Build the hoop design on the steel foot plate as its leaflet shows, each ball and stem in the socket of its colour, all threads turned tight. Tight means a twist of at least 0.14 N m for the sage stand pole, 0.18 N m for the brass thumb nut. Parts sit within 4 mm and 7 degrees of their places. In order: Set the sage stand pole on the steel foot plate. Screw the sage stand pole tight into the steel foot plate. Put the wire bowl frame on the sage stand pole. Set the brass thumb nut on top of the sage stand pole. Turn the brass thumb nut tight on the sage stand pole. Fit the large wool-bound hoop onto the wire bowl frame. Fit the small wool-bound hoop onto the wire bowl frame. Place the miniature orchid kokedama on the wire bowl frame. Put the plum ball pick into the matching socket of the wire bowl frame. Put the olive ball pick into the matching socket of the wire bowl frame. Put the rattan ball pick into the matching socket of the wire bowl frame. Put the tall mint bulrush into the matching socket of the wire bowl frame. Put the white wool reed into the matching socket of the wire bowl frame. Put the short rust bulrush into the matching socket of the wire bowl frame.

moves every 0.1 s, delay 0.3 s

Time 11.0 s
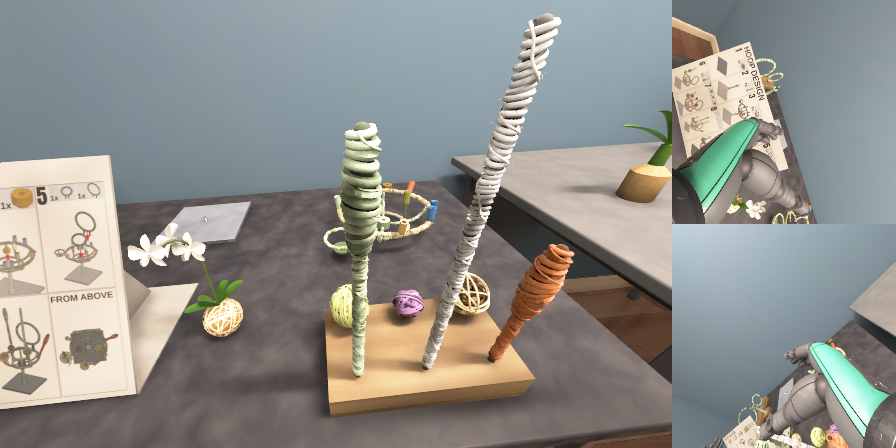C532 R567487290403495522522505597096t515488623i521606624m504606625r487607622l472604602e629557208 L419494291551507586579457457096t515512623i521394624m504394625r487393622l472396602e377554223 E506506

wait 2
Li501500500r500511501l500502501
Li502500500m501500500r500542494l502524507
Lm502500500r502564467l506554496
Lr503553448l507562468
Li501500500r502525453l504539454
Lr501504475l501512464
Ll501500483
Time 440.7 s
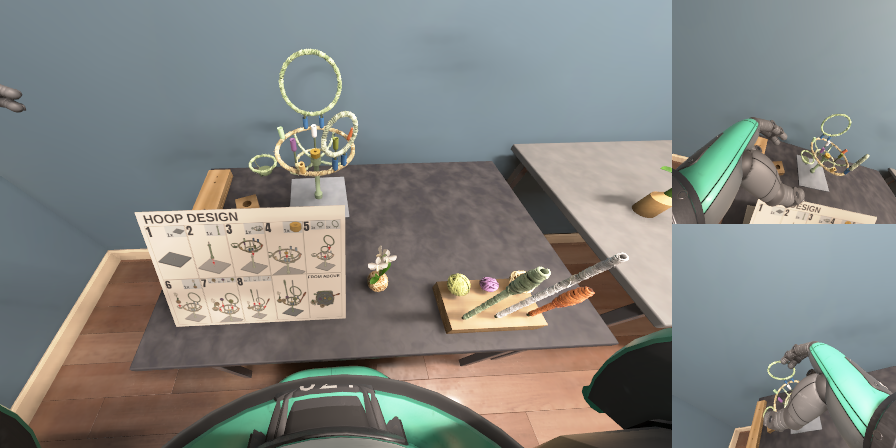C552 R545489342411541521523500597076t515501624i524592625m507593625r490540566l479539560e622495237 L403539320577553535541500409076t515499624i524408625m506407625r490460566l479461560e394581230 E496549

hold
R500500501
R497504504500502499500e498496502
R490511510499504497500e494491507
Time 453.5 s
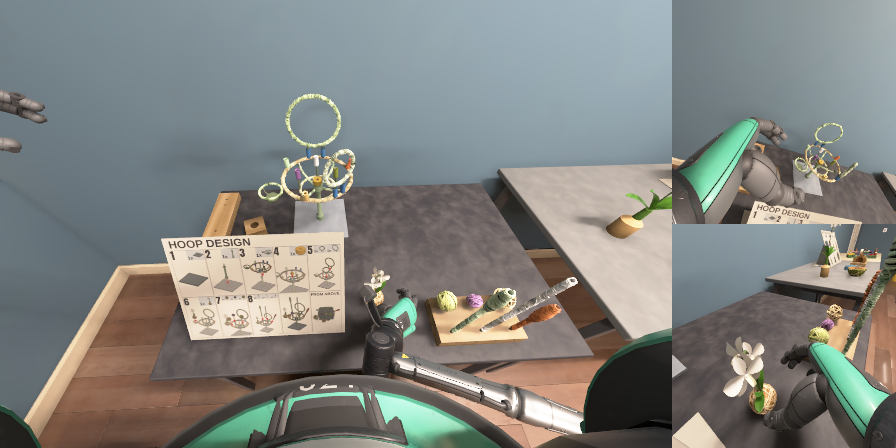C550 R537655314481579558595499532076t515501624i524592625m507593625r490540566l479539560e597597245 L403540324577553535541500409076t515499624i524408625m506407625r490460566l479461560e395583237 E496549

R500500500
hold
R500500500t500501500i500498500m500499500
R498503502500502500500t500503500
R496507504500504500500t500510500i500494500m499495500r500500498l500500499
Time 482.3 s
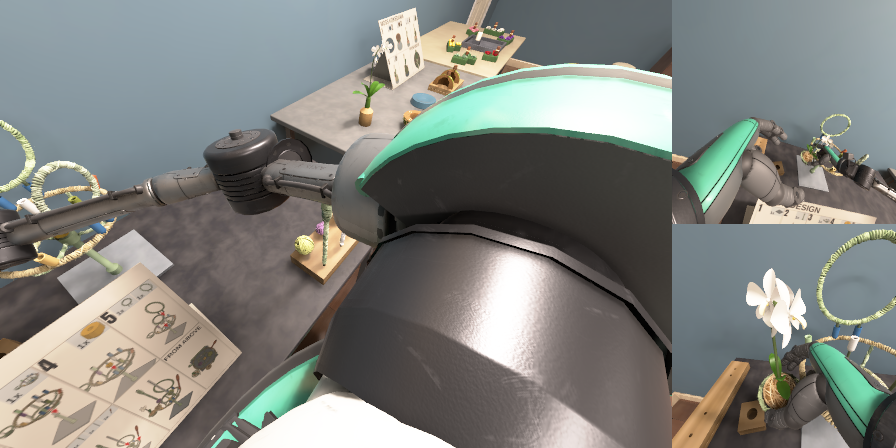C552 R355603289450576458428490568069t515504625i524589626m507589626r490539564l478539558e479557316 L372539208521553582597500475076t515499624i524408625m506407625r490460566l479461560e434583148 E445550

R506490505
R511484509
R516476514
R517468519500498500500
R514459523500496500500e515476525
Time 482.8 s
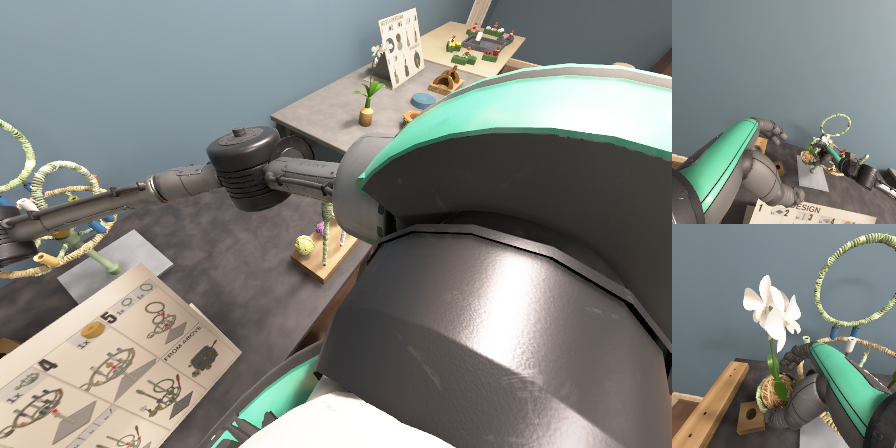C552 R357601290450576458428490568068t515505625i524589626m507589626r490540566l479539559e480557318 L372539208521553582597500475076t515499624i524408625m506407625r490460566l479461560e434583148 E445550

R509453525499494500500e514471522
R506450526498493501500e512472518
R504450527498492502500
R503449527499492502500
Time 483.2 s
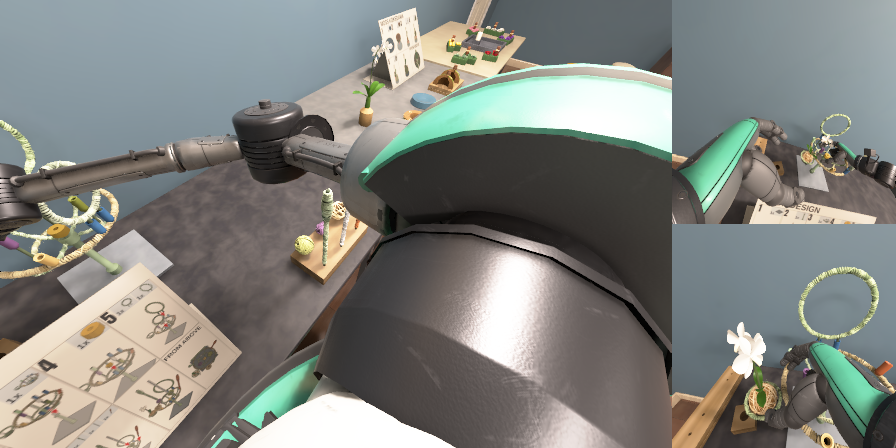C552 R363588298451576457426490567068t515505625i523589626m507588626r490540566l479539559e486551328 L372539208521553582597500475076t515499624i524408625m506407625r490460566l479461560e434583148 E445550

R505450528499492502500
R509450528498491502500
R518456528497491503500
R530466527495491505500
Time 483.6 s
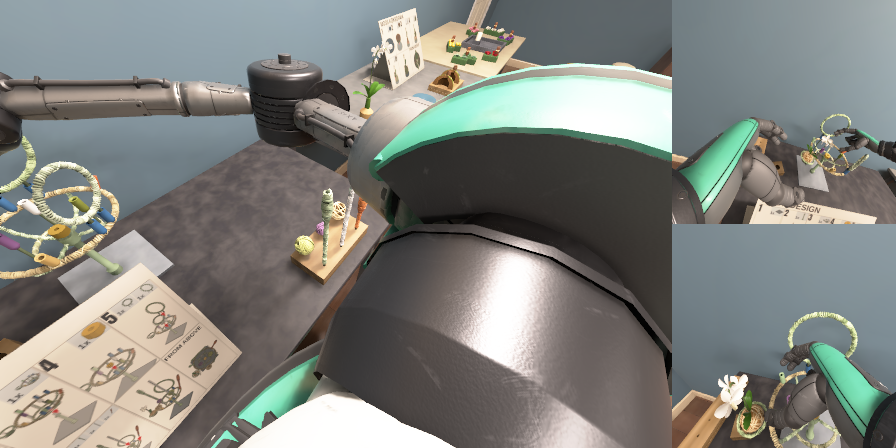C552 R365567309454574451420489559068t515505625i523589626m507588626r490540566l479539559e491541334 L372539208521553582597500475076t515499624i524408625m506407625r490460566l479461560e434583148 E445550

R541480525494492506500
R550496521493493506500e548515523
R554508515493494505500e554518520
R555515511493494505500e556521514
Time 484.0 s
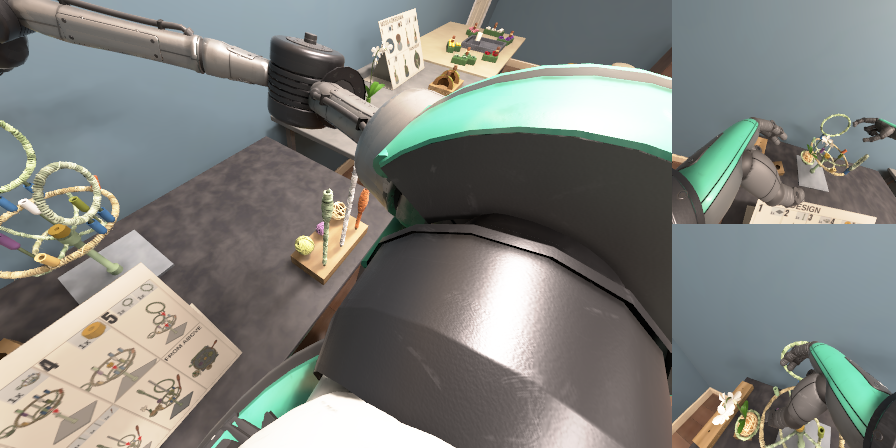C552 R373548320457569442414488549068t515505625i523589626m507588626r490540566l479539560e498538340 L372539208521553582597500475076t515499624i524408625m506407625r490460566l479461560e435583148 E445550

R555517509492494506500e556520509
R555519509492495505500e555519504
R554520510493495505500e552517499
R552520511494493504500
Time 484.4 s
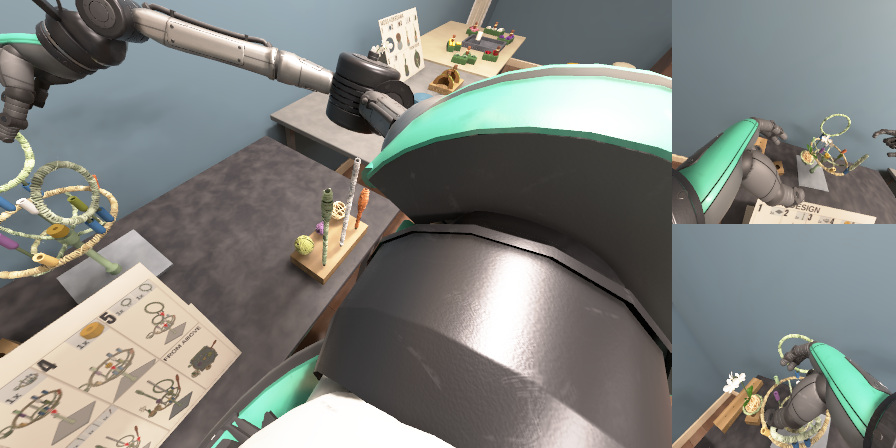C552 R394549327457560433411484543068t515505625i523589626m506588626r490540566l479539560e519545348 L372539208521553582597500475076t515499624i524408625m506407625r490460566l479461560e434583148 E445550

R551523513495492503500
R549525516497490502500
R546527519499489501500
R543529522501487500500
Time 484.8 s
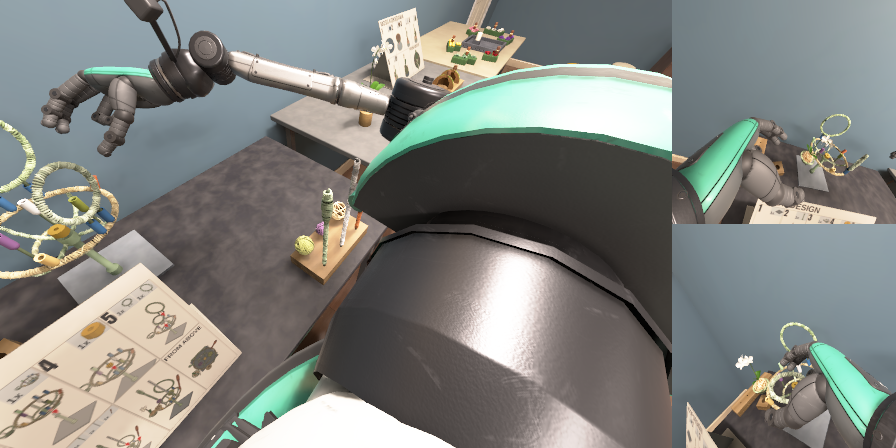C552 R417556332458550424410481538068t515505625i523589626m506588626r490540566l479539560e542551348 L372539208521553582597500475076t515499624i524408625m506407625r490460566l479461560e434583148 E445550

R541531524503486499500
R538532526505486498500
R537534527506486497500e495503501
R537536526507486496500
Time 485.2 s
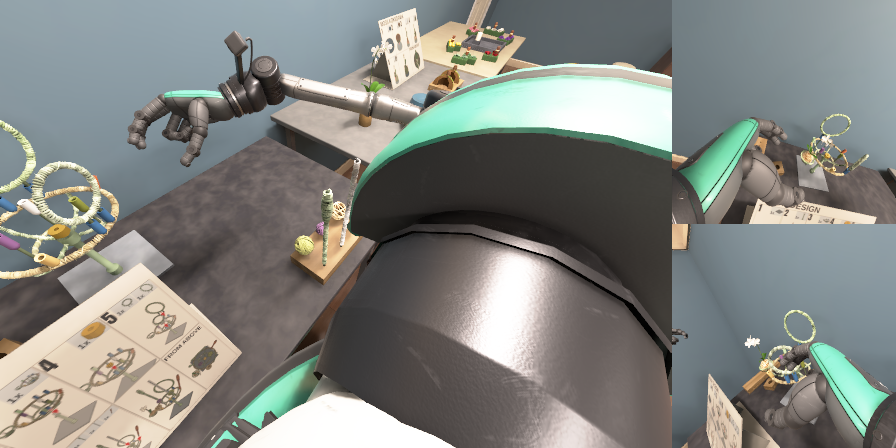C552 R437567339468548418405479524068t515505625i523589626m506588626r490540566l479539560e554553345 L372539208521553582597500475076t515499624i524408625m506407625r490460566l479461560e434583148 E445550

R537536524508488496500
R537536522509490495500
R538537521509491495500
R538538519509493495500
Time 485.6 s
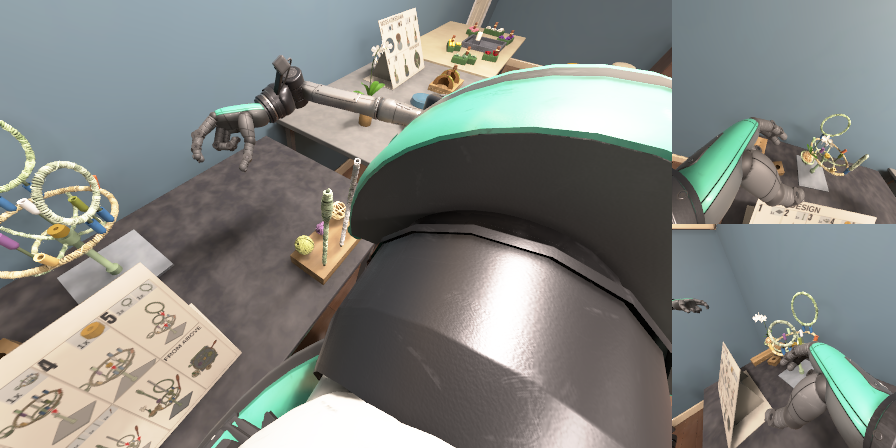C552 R454580351485556418402480504068t515505625i523589626m506588626r490540566l479539560e554554345 L372539208521553582597500475076t515499624i524408625m506407625r490460566l479461560e434583148 E445550

R538539517509495495500
R539539517510497494500
R538538516510497495500
R537536515510498495500
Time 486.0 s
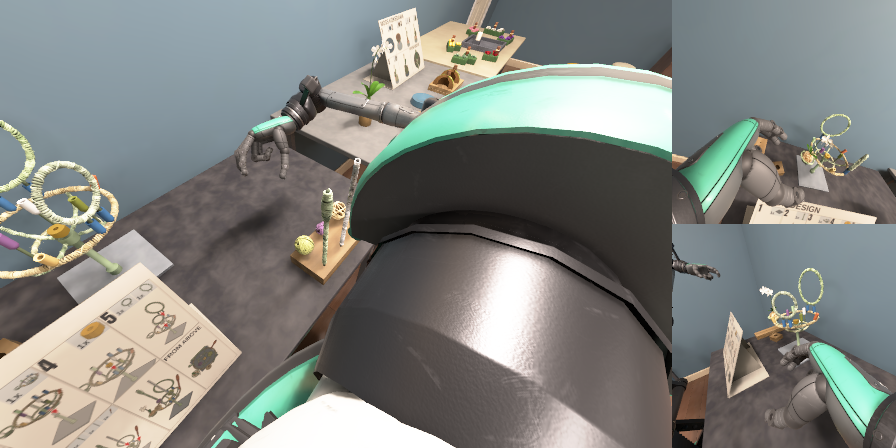C552 R470595360498566425402485490068t515505625i523589626m506588626r490540566l479539560e554555345 L372539208521553582597500475076t515499624i524408625m506407625r490460566l479461560e434583148 E445550

R533535513509498496500
R528533510508498497500e505499498
R522530505506498497500e503500499
R517527501505499498500
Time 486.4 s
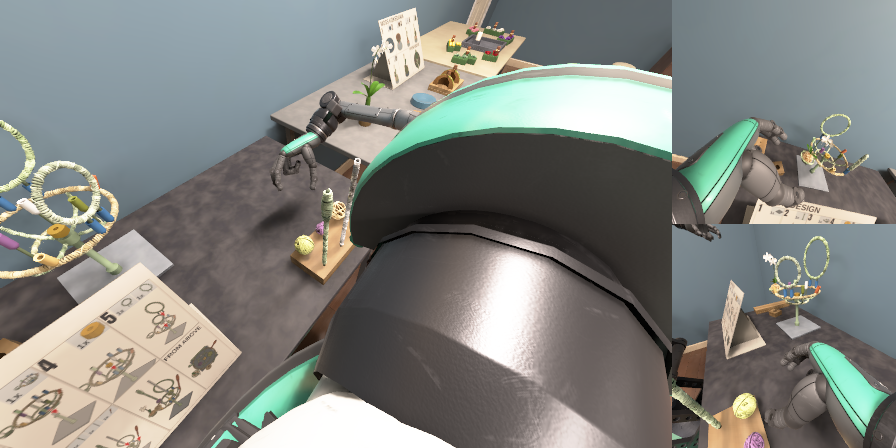C552 R486612367505576435401494485068t515505625i523589626m506588626r490540566l479539560e558555344 L372539208521553582597500475076t515499624i524408625m506407625r490460566l479461560e434583148 E445550

R511523498
R505518496
R502512495501500499500
R501505498
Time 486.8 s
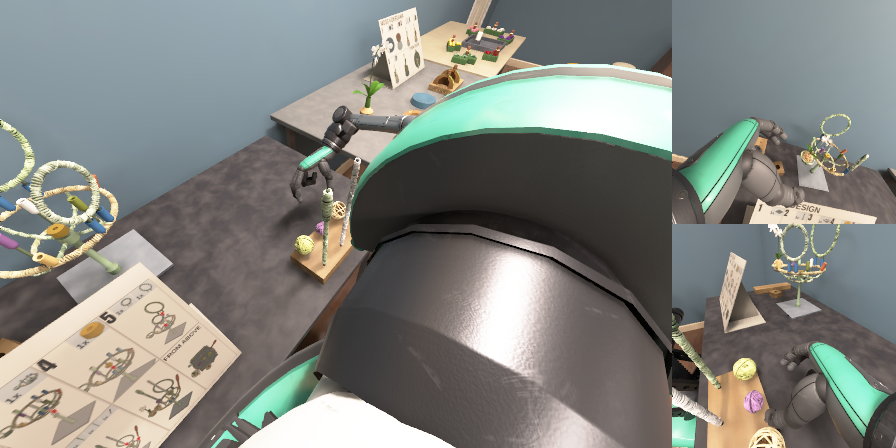C552 R497625370509582443402499482068t515505625i523589626m506588626r490540566l479539560e560555343 L372539208521553582597500475076t515499624i524408625m506407625r490460566l479461560e434583148 E445550

hold
R500500500
hold
R502500497t500504500i500496500m500495500
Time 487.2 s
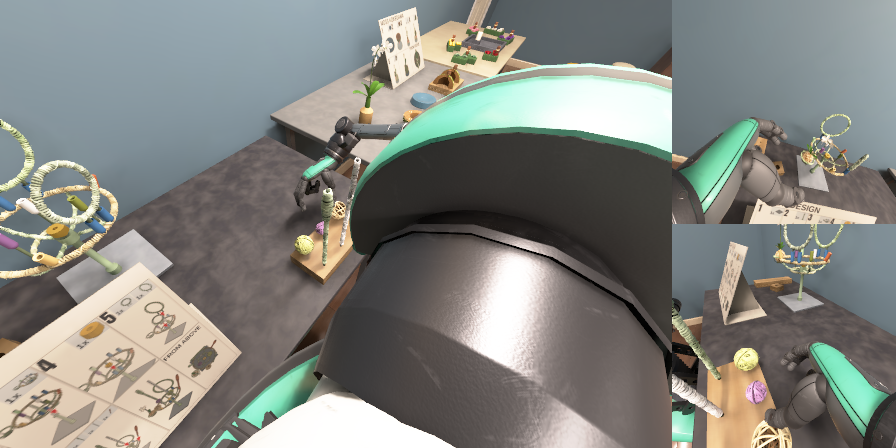C552 R498631369510582444402500482068t515505625i523589626m506588626r490540566l479539560e560557342 L372539208521553582597500475076t515499624i524408625m506407625r490460566l479461560e434583148 E445550

R506499491499501500500
R508504486498502501500t500504500m500495500
R506513483t500504500i500496500m500495500
R504519482t500504500i500496500
R503520484t500504500i500496500
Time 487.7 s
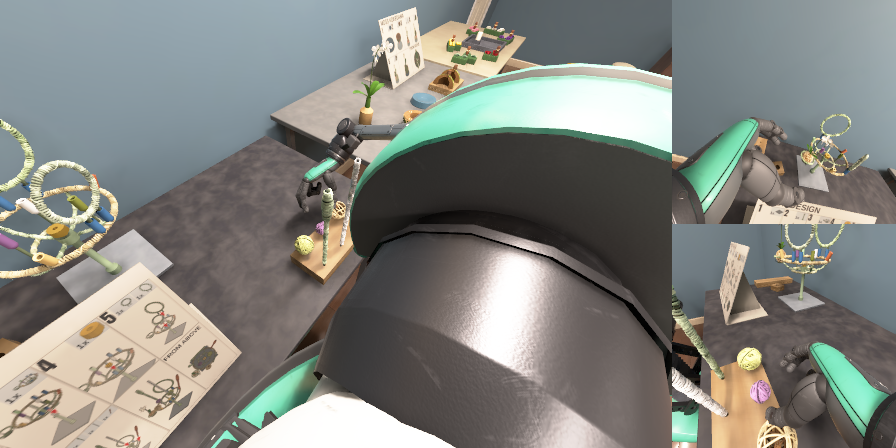C552 R500631367510582444401500483061t515508625i523585626m506584626r490540566l479539559e562556342 L372539208521553582597500475076t515499624i524408625m506407625r490460566l479461560e434583148 E445550

R502517488t500504500i500499500m500497499
R501513491t500501500i500499500m500500499
R501508494
R501503497
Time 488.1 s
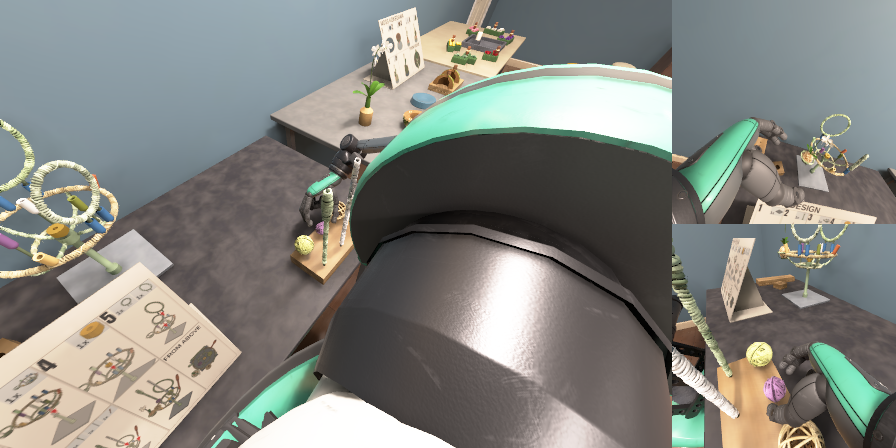C552 R501639360509582443401499484053t515512625i523581626m506580626r490540566l479539560e565556341 L372539208521553582597500475076t515499624i524408625m506407625r490460566l479461560e434583148 E445550

hold
hold
R500500500t500502500i500498500m500498501
Rt500507500i500492500m500493501
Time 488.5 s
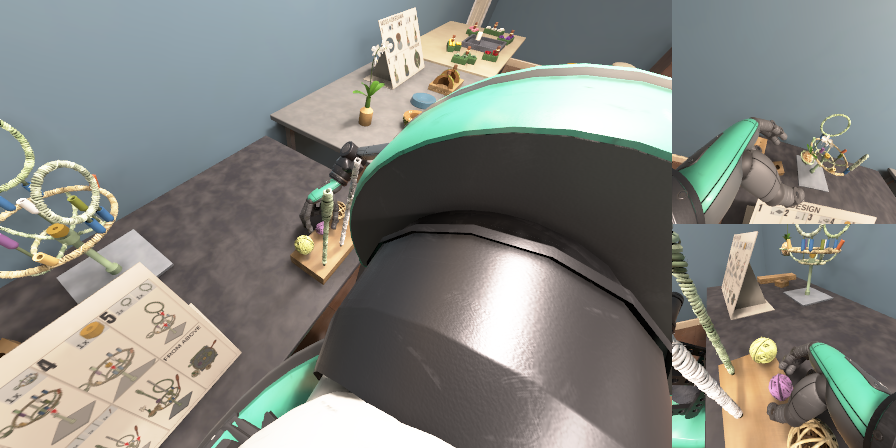C552 R502641358508582443401499484052t515513625i523581626m506580625r490540566l479539560e565557340 L372539208521553582597500475076t515499624i524408625m506407625r490460566l479461560e434583148 E445550

Rt500512500i500488500m500488501
Rt500502500i500498500m500499500
Rt500510498i500495499m500495498r500500499l500500499
Rt501518496i499493498m500492497r500500497l500500497
Rt502526493i499487497m499487496
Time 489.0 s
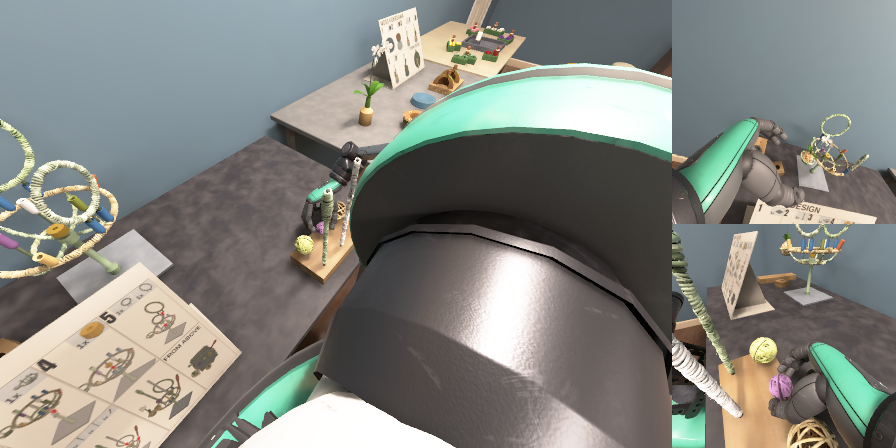C552 R502642358508582443401499484037t515520625i523572626m506573626r490540566l479539560e565557340 L372539208521553582597500475076t515499624i524408625m506407625r490460566l479461560e434583148 E445550

Rt502523494r500500497
Ri499488497m499487496r500500497l501501497
Rt501521494
Rr500500497
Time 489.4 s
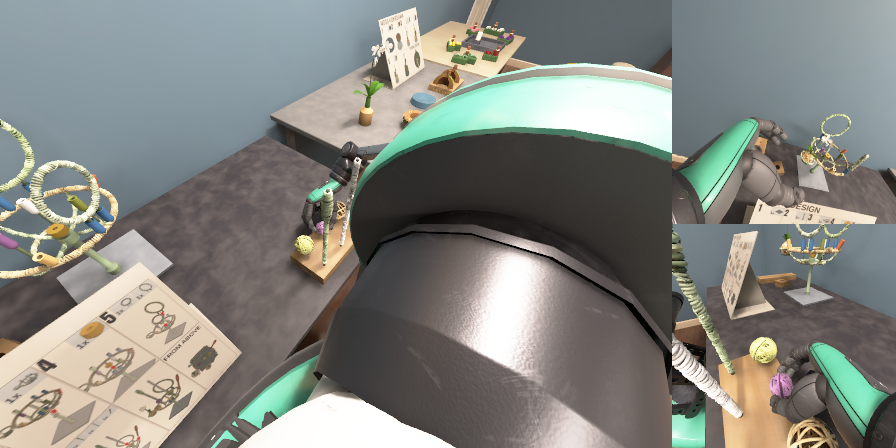C552 R502642358509582443401499484032t516524624i523571625m506572625r490540563l479539557e565557340 L372539208521553582597500475076t515499624i524408625m506407625r490460566l479461560e434583148 E445550

Rm500490497r500500497l500500498 E501500
E514496
Rt501521494i499490498m500489497r500501498l500500498 E541488
E575478
